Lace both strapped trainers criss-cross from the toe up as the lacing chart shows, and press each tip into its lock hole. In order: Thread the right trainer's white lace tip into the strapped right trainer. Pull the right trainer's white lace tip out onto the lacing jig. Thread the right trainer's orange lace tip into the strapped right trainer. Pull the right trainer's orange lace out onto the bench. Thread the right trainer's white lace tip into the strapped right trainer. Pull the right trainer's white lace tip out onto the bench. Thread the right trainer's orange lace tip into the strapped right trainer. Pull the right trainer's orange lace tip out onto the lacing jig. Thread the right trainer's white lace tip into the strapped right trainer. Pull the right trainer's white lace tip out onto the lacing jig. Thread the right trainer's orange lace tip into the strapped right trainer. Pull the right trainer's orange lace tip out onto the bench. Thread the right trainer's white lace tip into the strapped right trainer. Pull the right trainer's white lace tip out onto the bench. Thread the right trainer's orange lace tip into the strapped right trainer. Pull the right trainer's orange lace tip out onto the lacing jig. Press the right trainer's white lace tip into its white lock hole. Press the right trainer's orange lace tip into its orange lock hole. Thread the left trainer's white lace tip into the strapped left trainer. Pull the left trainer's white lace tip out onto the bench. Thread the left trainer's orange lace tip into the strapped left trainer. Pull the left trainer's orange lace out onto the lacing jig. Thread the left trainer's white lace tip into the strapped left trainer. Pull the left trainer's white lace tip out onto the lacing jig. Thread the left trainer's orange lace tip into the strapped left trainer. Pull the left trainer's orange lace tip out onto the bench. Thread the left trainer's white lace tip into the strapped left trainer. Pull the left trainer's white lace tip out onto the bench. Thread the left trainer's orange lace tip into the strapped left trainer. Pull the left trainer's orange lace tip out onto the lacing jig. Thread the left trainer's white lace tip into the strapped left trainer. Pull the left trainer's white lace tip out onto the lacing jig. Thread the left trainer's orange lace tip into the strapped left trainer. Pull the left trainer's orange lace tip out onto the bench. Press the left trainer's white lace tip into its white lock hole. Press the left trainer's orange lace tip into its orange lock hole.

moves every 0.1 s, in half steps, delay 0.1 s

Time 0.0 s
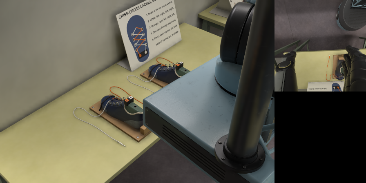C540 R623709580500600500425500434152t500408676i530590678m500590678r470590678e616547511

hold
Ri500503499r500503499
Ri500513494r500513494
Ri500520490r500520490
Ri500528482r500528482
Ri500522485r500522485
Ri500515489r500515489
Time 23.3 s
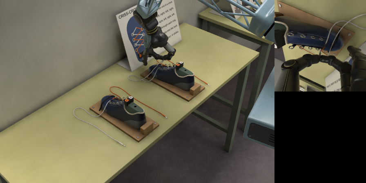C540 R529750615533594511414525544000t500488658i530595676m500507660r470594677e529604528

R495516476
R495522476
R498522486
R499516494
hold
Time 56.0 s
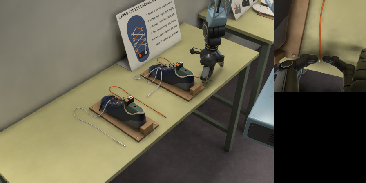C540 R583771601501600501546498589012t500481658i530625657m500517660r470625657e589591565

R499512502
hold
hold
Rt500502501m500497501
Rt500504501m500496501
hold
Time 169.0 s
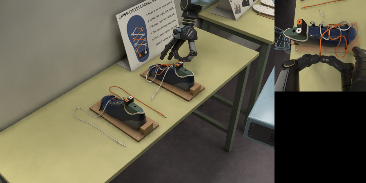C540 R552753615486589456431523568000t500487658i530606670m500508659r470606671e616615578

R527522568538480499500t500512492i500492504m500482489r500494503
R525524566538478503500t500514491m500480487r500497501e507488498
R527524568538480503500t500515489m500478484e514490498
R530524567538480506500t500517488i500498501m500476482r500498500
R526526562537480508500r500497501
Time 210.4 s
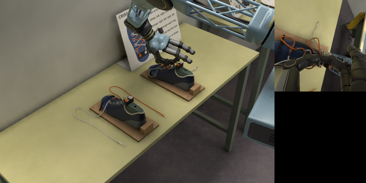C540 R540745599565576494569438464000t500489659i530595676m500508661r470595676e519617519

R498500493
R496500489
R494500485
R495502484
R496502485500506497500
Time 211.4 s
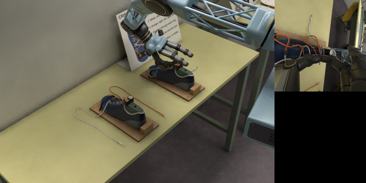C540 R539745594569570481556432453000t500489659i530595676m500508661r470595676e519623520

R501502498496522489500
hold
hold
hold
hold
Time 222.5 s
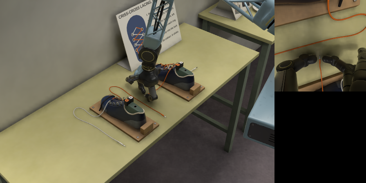C540 R505772572492599514451484585014t500478657i530620661m500516660r470620661e539595535

Rt500498502i500503498
R502496501t500499502r500502499
R505474504t500500502
R510448507498498499500t500501502
R513424512497496500500t500504500
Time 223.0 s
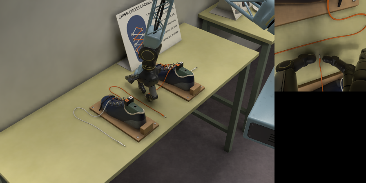C540 R505770572492599514451484586017t500476658i530625657m500516660r470625657e540593535

R520414517496496499500t500504499
R524404521497496498500t500504499
R528402523497496498500
R532406527497494498500e590434520
R540418533494494498500e594448528
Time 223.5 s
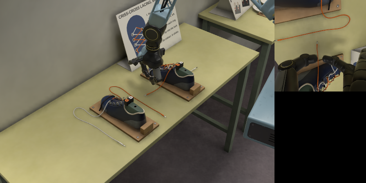C540 R510747576493599512448486584013t500480658i530624657m500516660r470625657e556575537

R552436544494494498500e590462530
R560456550494494498500e585478536
R571478558495494496500e583496542
R581492566497492498500
R586500569497492498500
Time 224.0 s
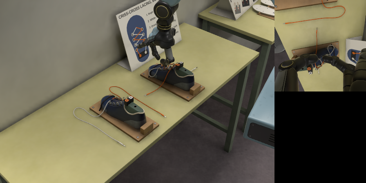C540 R524733588494599508443490581012t500481658i530625657m500516660r470625657e578566545

R586500569497492498500
R586502569497494498500
R584502568497494498500
R582502567497492498500
R579508564497492498500e575528536
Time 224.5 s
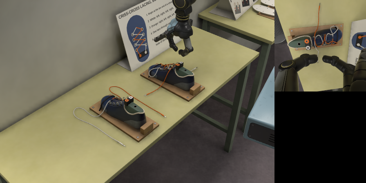C540 R547733606496600505437493577012t500481658i530624657m500516660r470625657e598570555

R572526557497494498500e564538538
R563544550498494499500e545548536
R552566541498494499500
R541580536498494499500
R536590529
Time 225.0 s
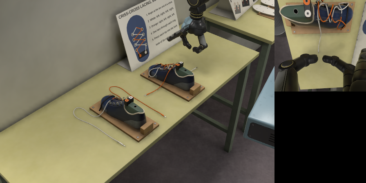C540 R564741620498600502432497573012t500481658i530625657m500516660r470625657e613581565

R530590523501496498500
R522582517
R516566512501498498500
R510538507
R502512501502498501500
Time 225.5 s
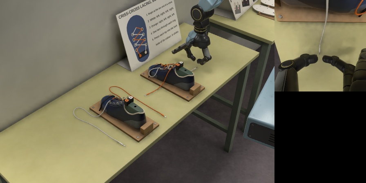C540 R572763626499600501430499571012t500481658i530624657m500516660r470625657e613599573

hold
hold
hold
R492514491
R483530482
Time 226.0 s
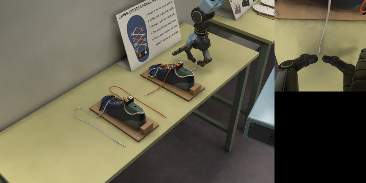C540 R572765626498600501429498570012t500481658i530624657m500516660r470625657e613600574

R482536481
R488530489
R498522493501500498500
R500518497
hold
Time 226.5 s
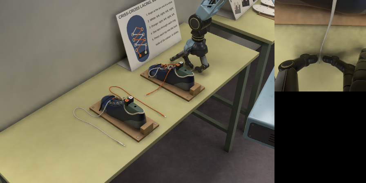C540 R569772623499600501429498570012t500481658i530624657m500516660r470625657e609605575

hold
Rm500499501
Rt500503501m500496501
hold
Rt500504500m500495500
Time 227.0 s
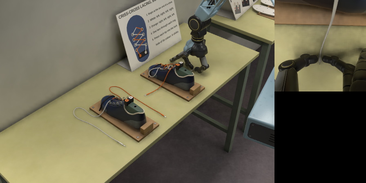C540 R569772623499600502429498570008t500483657i530624657m500514660r470625657e608605575

Rt500504500m500495500
Rm500495500
Rt500503501
Rt500503501m500497501
Rt500501499m500496498r500499501
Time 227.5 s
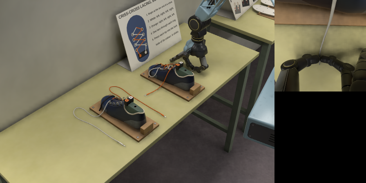C540 R569772623499600502429498570000t500487657i530624657m500509660r470625657e608605575

Ri500498502r500497502
Rt500502499i500497502m500494497r500497503
Ri500497503m500495498r500497503
Rr500496503
Ri500496503r500498501
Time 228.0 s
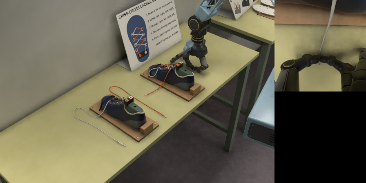C540 R569772623499600502429498570000t500487657i530622660m500508659r470622660e608605575

R501502498i500498502r500499501
R504486501i500498501r500498501
R509464502498502499500i500498501r500497502e519474494
R514442505498506499500t500503498i500500499m500495497r500498501
R518430506498508499500t500504498i500503497m500494497r500499501
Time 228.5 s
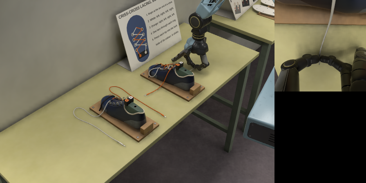C540 R570768623500600501429499571000t500487658i530615665m500508660r470617663e609603574

R522424507500510497500i500505496r500498502
R525422506501512496500m500492496
R528424506504512491500t500505497r500497502
R531426508508512486500t500506497i500503497m500491495r500497502
R531430506513512480500i500502498m500490494
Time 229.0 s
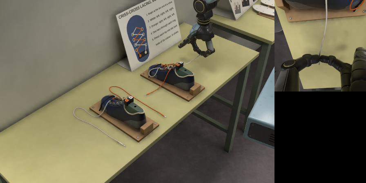C540 R577748625504600504437500577000t500487658i530615665m500508660r470614665e612587568

R536434505516512475500t500507496m500489494r500498501e427436450
R538438506518510473500e424446451
R542442511516510475500t500508496i500504497m500488493r500498502
R546450515514508478500t500508495i500504497m500487492r500498502
R551454518510506483500
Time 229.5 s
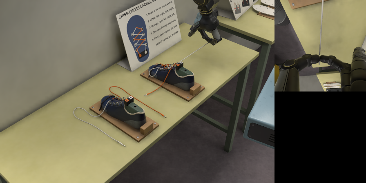C540 R586732628524596516445499583000t500487658i530613667m500508660r470612667e596571556

R555460524507504488500t500509495i500502498m500485491
R555462526504504491500
R552470527503504492500t500510494i500501499m500484490
R548474526502502494500
R544480525t500511493i500503498m500483489r500498501
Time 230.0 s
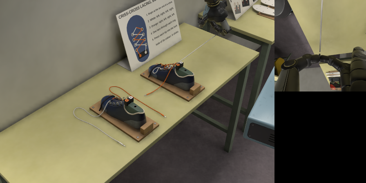C540 R599722633533592520448500585000t500487658i530611668m500507661r470610668e595566552

R542482524m500482488
R542484524t500512492m500481487r500497501
R538484523i500501499r500497502
R525490516m500480486r500495502
Rt500513491i500499500r500496503
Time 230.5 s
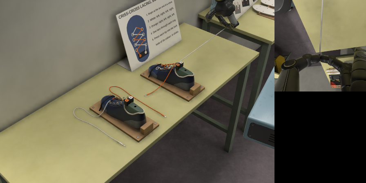C540 R608718638533592520448500586000t500487658i530613667m500507661r470607670e600565553

Ri500497502m500479485r500496502
Rt500514491i500495503r500497502
Rt500514490i500493504m500478484
hold
R488502489492502514500t500515490i500494503m500476483r500498501
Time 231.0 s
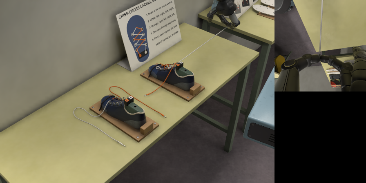C540 R609718639534592520448500586000t500487658i530606671m500508661r470601673e601565553

R471502476480506533500t500516489i500494503m500476482r500497501e578492509
R462502467473508550500i500494503m500475482e600496513
R453504462471508556500i500494503m500475481r500497501e606506515
R448504459468508559500t500517488m500474480r500498501e611518518
R447504458469510562500e612530521
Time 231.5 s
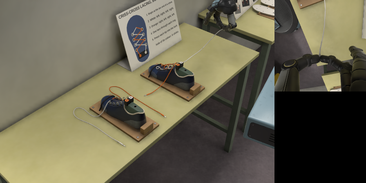C540 R600719631503600501453500588000t500487658i530598675m500508661r470597675e618564555

R447506458468510566500i500497501r500498501e606540525
R446508455468510569500e600554527
R442510454469512572500e603568530
R443510452472512571500e620586530
R445508454473512570500e631604528
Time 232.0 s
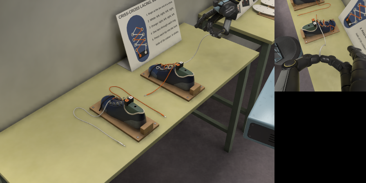C540 R585720618449583478461501592000t500488658i530595676m500508661r470596676e641574561

R448510453474510571500e624618525
R446510455476510569500e591622526
R445512454477512570500e554620528
R439512452477512570500e525626534
R440516453480512567500e520632530
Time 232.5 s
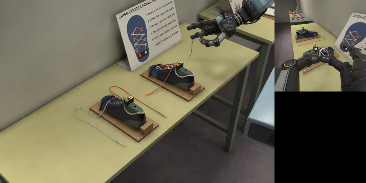C540 R570722606411535470469500595000t500488658i530595676m500508661r470596676e664600567

R442518457483510560500e526642522
R448522463487508548500e533634510
R447522470490506533500e525614504
R450526480496504519500e508584503
R452528484t500517488m500473479r500499501
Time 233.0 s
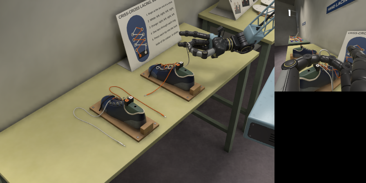C540 R556726596404493474474501597000t500488658i530595676m500507660r470596676e670632572

R466524489
R482512494
hold
hold
R500500500
